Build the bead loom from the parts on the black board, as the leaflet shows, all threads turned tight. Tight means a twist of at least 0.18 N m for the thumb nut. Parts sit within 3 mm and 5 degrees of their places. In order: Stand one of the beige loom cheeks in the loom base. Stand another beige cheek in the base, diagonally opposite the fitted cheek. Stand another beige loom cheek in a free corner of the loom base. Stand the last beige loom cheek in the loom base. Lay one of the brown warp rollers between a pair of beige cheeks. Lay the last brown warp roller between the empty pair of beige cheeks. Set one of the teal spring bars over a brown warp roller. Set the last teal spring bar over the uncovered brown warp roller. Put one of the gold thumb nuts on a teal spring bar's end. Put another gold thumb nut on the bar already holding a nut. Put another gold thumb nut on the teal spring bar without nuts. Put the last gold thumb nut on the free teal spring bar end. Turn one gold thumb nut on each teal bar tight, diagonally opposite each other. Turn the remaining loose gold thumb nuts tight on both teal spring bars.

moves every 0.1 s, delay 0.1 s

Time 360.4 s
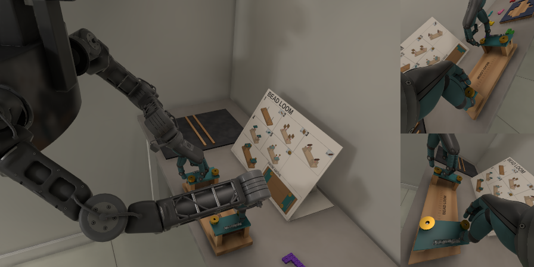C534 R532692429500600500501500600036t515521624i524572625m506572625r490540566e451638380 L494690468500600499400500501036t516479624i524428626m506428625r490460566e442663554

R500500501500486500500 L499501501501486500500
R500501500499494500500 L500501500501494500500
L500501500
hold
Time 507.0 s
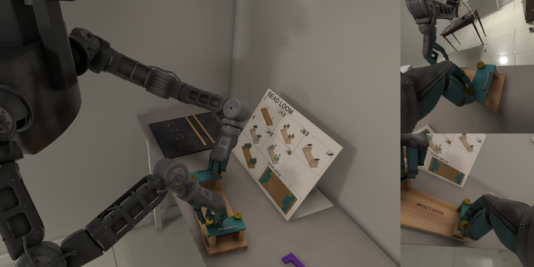C534 R507692420500600501599500486018t514529624i524563625m506562625r490543556e416665367 L516690475501600500562500579018t517471624i524438625m506438625r490458556e466643545

R499500502499533500500 L500500498500533501500
R500500502499518500500 L500500498500519501500
Rt506514496 Lt496484496
hold
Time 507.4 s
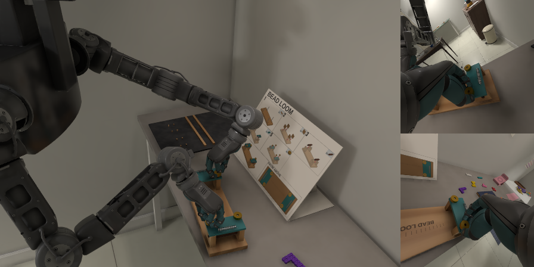C534 R507692420501600501586500448018t514530624i524563625m506562625r490543556e418668376 L516690475500600499587501549018t517471624i524438625m506438626r490457555e470639537

hold
Rt503508498i499495499m500496499 Lt498491498i499504499m500504499
Rt500501500i500499500m500499500 Lt500499500i500501500m500501500
Rt500498500i500502500m500502500 Lt500502500i500498500m500498500
Rt500496500i500504500m500504500 Lt500504500i500496500m500496500
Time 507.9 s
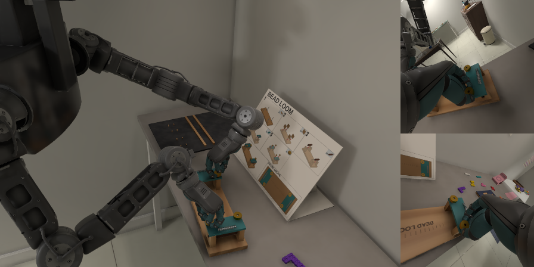C534 R507692420501600500586500448019t515529624i524564626m506562626r490543556e418668376 L516690475500600499587500548019t517471625i524437625m506437626r490457555e470639537

Rt500492500i500509500m500510500r500499502 L500500499501500500500t499508499i500491499m500490499r500501502
Rt501493500m500511500r500499505 Lt498507499i500492500r500501505
Rt501496500i499504500m500507500r500497506 Lt498504499r500501506
Rm500501500r500498506 Lt499500500m500499500r500500506
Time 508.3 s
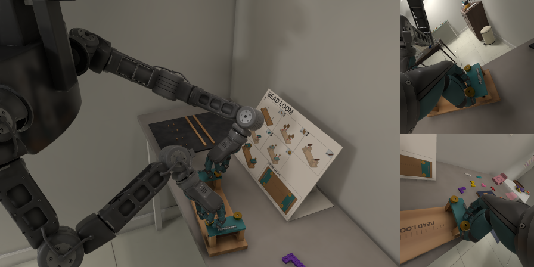C534 R507692421501600500586500449036t515521624i524572626m506573626r490542559e418668376 L516690474500600500588500548036t516479624i524428625m506428625r490458558e470639537

Rr500499505 Lt499499500i499500500r500501505
Rt500501500 Lr500501504
R500500500500498500500r500500502 L500500500500497500500r500501503
R500500500500492500500r500500501 L500500500500491500500
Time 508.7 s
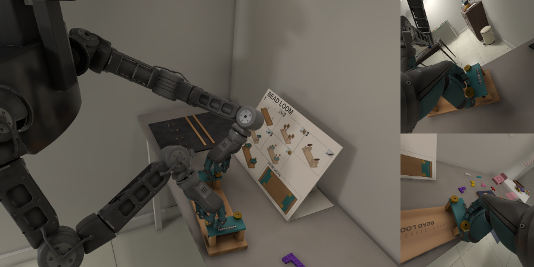C534 R507692421500600500586500449036t515521624i524572626m506572626r490540565e418668376 L516690474500600500588500548036t515479624i524428625m506428625r490459564e470639537

R500501500500479500500 L500501501500480500500
R500501500500463501500 L499502500500464500500
R499501499499452501500e491481458 L499501500500452499500
R499499500500447500500 L499500500500447499500
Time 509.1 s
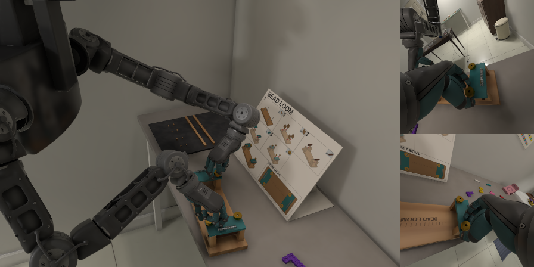C534 R507692421500600500597500475035t515522624i523572626m506572626r490540566e416666369 L516691474500600500570500571036t515479624i523428625m506428625r490460566e467643543

R500500500501446500500 L500500501500447500500
R501499500501447500500 L500501501500447500500
R501499500501447500500 L500500500500447499500
R501499500501448500500 L500499500500448499500
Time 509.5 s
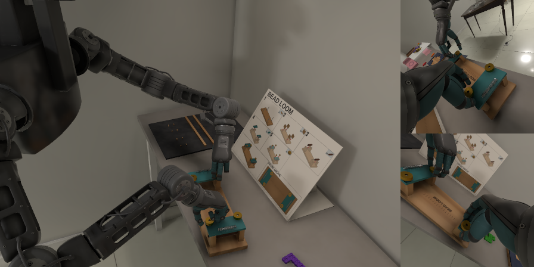C534 R507692421499600499587501549035t515522624i523572626m506572626r490540566e416656354 L516691475500600501501499600036t515479624i523428625m506428625r490460566e455649559

R502499500501449500500 L500500500499449499500
R502499501500449500500 L500500500499449500500
R501499501500449500500 L500500500500449500500
R500500500500448500500 L501499500501448499500
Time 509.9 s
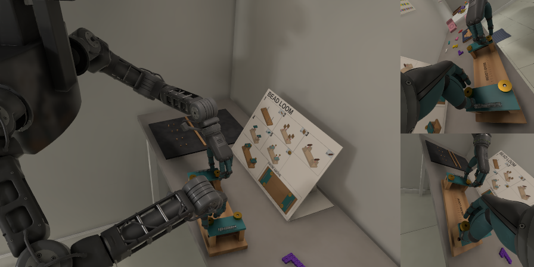C534 R507692421500600499523501597035t515522624i523572626m506572626r490540566e429647356 L516691475499600500427500569036t515479624i523428625m506428625r490460566e445656563

R501500500500447500500 L501500500501447499500
R501500500500446500500 L501500500500446499500
R501499501500450500500 L500500500501449499500e501517457
R501499500499460500500 L500500500501459500500
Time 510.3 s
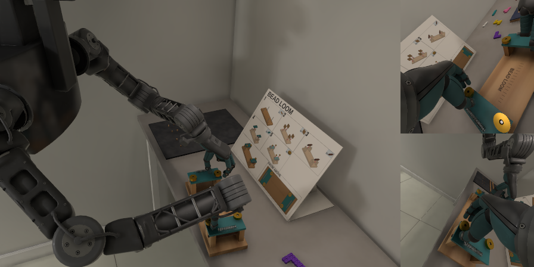C534 R508692421500600501450500586035t515522624i523572626m506572626r490540566e444641369 L516690475500600499400500500036t515479624i523428625m506428625r490460566e443665548

R501500500499471500500 L500500500501471500500
R500500500499483500500 L499501500501483500500
R500500500500492500500 L499501500501492500500
R500501500
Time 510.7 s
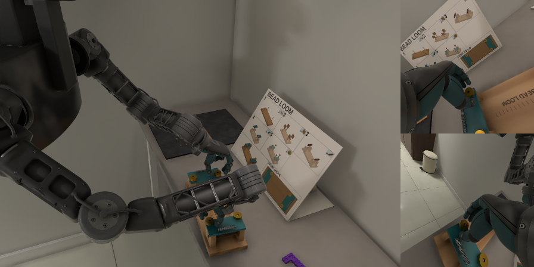C534 R508691421500600500422500562035t515522624i523572626m506572626r490540566e449638375 L516690475501600500407500464036t515479624i523428625m506428625r490460566e444667540

hold
hold
hold
Rt500505500i500494500m500494500 Lt500495500i500505500m500505500
hold
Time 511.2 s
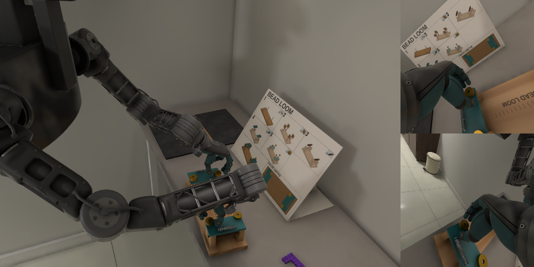C534 R508692422500600500421500562035t515522624i523572626m506572626r490540566e449638375 L516691475500600500407500463036t515479624i523428625m506428625r490460566e444667540

Ri500493499m500494499 Lm500505500
Rt500504500i500493499m500494499 Lt500496500i500505500m500505500
Rt500504500i500494500m500494500 Lt500496500m500505500
Rt500504500i501500500 Lt500496500i500505500m500505500
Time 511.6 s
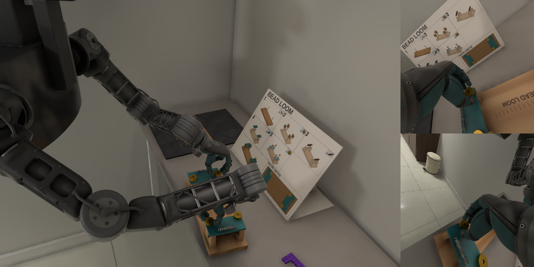C534 R508692422500600500421500562023t515527624i524565625m506565625r490540566e449638375 L516691475500600500407500463025t515474624i523433625m506434625r490460566e444667540

Rt500499500i500501500m500495500 Lt500501500i500505500m501500500
R500500500500502500500t500503499i499496499m500499499 L500500500500501501500t500497499i500501499m500501499
R500500500500511500500t500508498i499492498m500497498r500500499 L500500500500510501500t500491498i500502499m500504498r500500499
R500500499500522500500t501512497i499491498m500496498r500500497 L500500499500522500500t501486496i499504498m500506497r500500497
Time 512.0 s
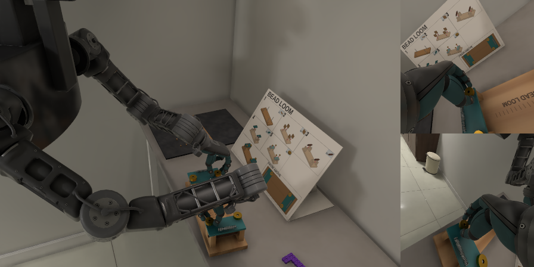C534 R508691422500600500423500564020t515528624i524564626m506561626r490540566e448639374 L516691475500600500406500465021t515473624i524436625m506436625r490460566e444667541

R499501499500535500500 L500500500500536500500t501490497m500505498
R499500500500546499500r500500497 L500501499499546501500t500490498r500500497e500484543
R499500500500551500500t504512497m500496498r500500497 L500501499499551501500t500490498m500505499r500500497
R499501500501552500500t504514497i498493498m499495498 L500500500499553501500t500488497i500505499m500505498
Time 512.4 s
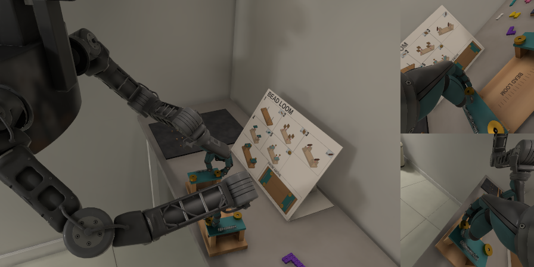C534 R508692421501600499467501594018t513528624i524563626m506560625r490540562e437645363 L516691475500600501402499518019t516471624i523437625m506437625r490460562e444661556

R498501500501553500500t505515496i498492498r500500497e462512470 L500501500499553501500t500486496m500506498r500500497
R497500500501553500500t505516496r500501497 L499501500499552501500r500499497
R497501501501552500500 L499501499499551501500i499505499
R497501502501550500500r500501498 L499501499499550501500t500486496r500499497
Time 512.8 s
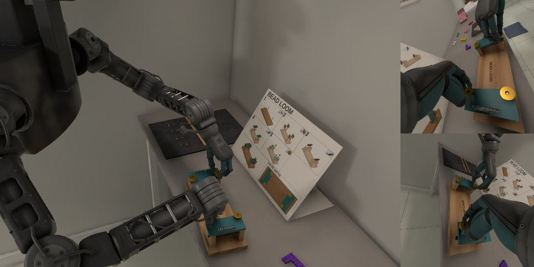C534 R508692421500600499541501591018t513529624i524563626m505560625r490541558e423649352 L516690475500600501441499581019t516471624i524437625m506437625r490459559e449651565

R498501502501550499500 L500501499499550501500
R498501502501550499500 L499501500499551501500
R498501503500551500500t506515496r500501499 L499500500499552501500r500499499
R498501503500552500500 L499500499500552501500
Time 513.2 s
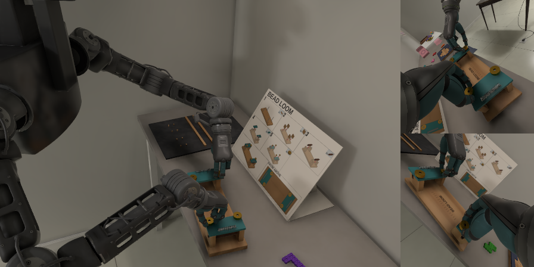C534 R508692420500600500591500542017t513529624i524563626m505560625r490541557e416656354 L516690475500600500509500600019t516471624i524437625m506438625r490458556e458646558

R499501503500553500500 L499500499500553501500
R499500503500552499500 L499500499500553501500
R499500503500544499500 L500500499500545501500
R499500503500534500500 L500499499501534501500
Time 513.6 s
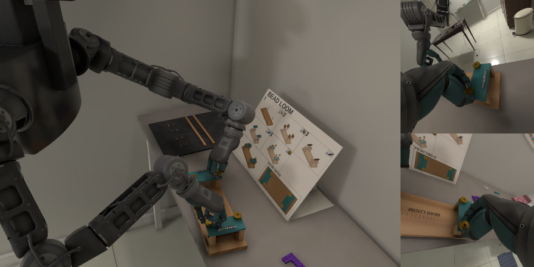C534 R507692420500600500595500470017t513529624i524563626m505560625r490542556e418665369 L516691474500600499573501568019t517471624i524437625m506438625r490457556e469640542

R500500503500520500500t507515496i499491497r500501499 L499499499501520500500
hold
L499500500501502500500t497486496i499506498
hold
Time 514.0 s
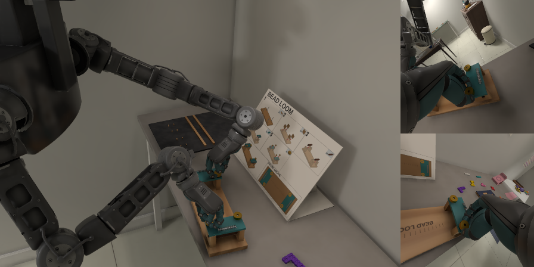C534 R507692420501600500585499448017t514529624i524563626m505560625r490543556e419666374 L516691474500600499587500549019t517471624i524437625m506438625r490457556e470639537

Rt506513496i498492497 Lt498488497m500504499
Rt502505499i499497499m500498499 Lt500495499i500502500m500502500
Rt500499500i500501500m500501500 Lt501501500i500499500m500499500
Rt500497500i500503500m500503500 Lt501503500i500497500m500497500
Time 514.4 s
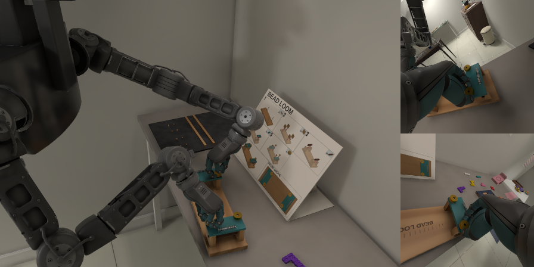C534 R507692420501600500585499448018t514529624i524564626m505561625r490543555e419666374 L516691474500600500588500548020t516472624i524437625m506437625r490457556e471639537

Rt500495500i500505500m500505500 L500500500t500504500i500495500m500495500
Rt501491500i500509500m500511500r500498504 L500500500t499507500i500491500m500492500r500501504
Rt501495500i500507500m501511500r500497506 Lt499505500i500493500r500502506
Ri500503500m501507500r500498508 Lt499502500r500503507
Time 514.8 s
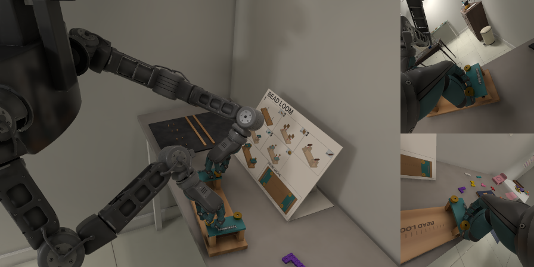C534 R507692421501600500586499448033t514522624i524571626m505569625r490542557e420666374 L516691474500600500588500548032t517478624i524430625m506431625r490458558e471639537

Rm501501500 Lt499500500i500499500m500498500r500501506
Rr500500504 Lr500500504
Rr500500503
R500500500500495500500 L500500500500495500500
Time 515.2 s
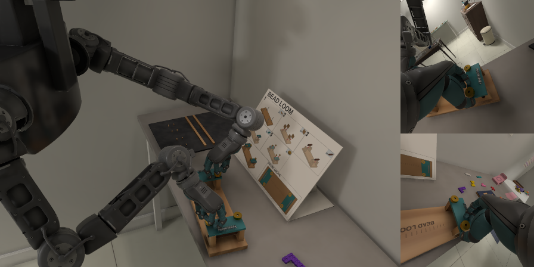C534 R507692421500600500586500448036t514521624i524572626m506573625r490541564e420666374 L516691474500600500588500548036t516479624i524428625m506428625r490460564e471639537

R500500500500488500500 L500500500500488500500r500500501
R500501500500473501500 L500501501500473500500
R500500501500458501500 L499501500500458499500
R500500500500449500500 L499501501500449499500
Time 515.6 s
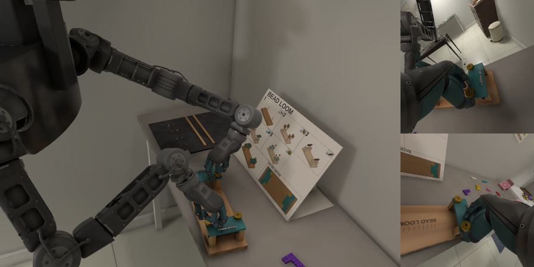C534 R507692421500600500596500473036t514521624i524572626m506572625r490540566e417663366 L516691474500600500571500570036t516479624i524428625m506428625r490460566e466643546

R500500500500447500500 L499501500500447500500e473514543
R500500500500447500500 L500500500500447500500
R501499500501448500500 L501499501500448499500
R501499500501449500500 L500500501500449499500
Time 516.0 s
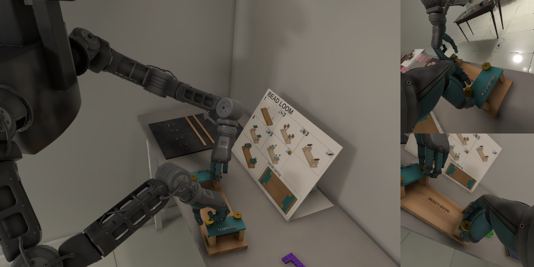C534 R507692421500600499589501547036t514521624i524572626m506572625r490540566e417654353 L516691474500600501504499600036t516479624i524428625m506428625r490460566e455648562

R501499500501449500500 L499501499500450500500e474518512
R501499500500449500500 L500500499500449500500e475524500
R501499499500448500500 L500500499500447499500
R501499500500446500500 L501499501500446499500
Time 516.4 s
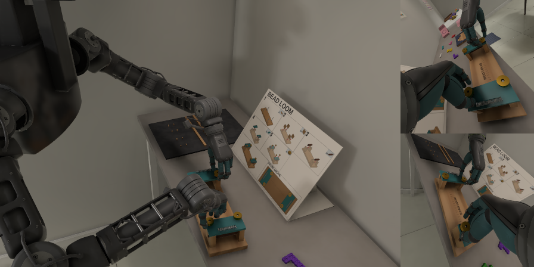C534 R507692421500600499543501590036t514521624i524572626m506572625r490541566e424648352 L516691475499600501444499583036t516479624i524428625m506428625r490460566e447653564

R501500501500446500500 L501500501500447499500
R502499501500446500500 L501500500501447499500
R501500500500447500500 L500500499501446500500
R501499500500454500500 L499500500501452500500
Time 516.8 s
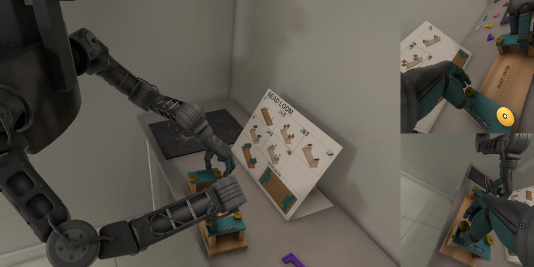C534 R508692421501600500459500591036t514521624i524572626m506572625r490541566e442641366 L516690475500600500401500512036t515479624i524428625m506428625r490460566e442665550

R501500500499464500500 L499500500501463500500
R500500501499476500500 L499501500501476500500
R500500501499487500500 L500501500501487500500
hold
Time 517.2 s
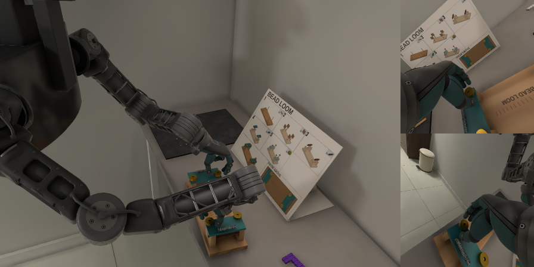C534 R508692422500600501424500565036t514521624i524572626m506572625r490541566e449638374 L516690475500600499406500467036t515479624i524428625m506428625r490460566e442668540

L500500500501499501500
R500500500500500500500
hold
Rt501501500i500497500m500499500 Lt499499500i500501500m500501500
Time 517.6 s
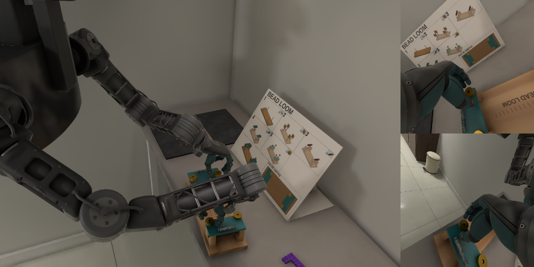C534 R508692422500600500421500562036t514521624i524572626m506572625r490541566e449637375 L516690475500600500407500463036t515479624i524428625m506428625r490460566e443668538

Rt501505500i500494500m500495500 Lt499495500i500505500m500505500
R500501499i500493500
Rt500505500i500493500m500495500 L499500499t500495500i500505500m500505500
R499500499t500504500i500493499m500495500 Lt500495500i500505500m500505500
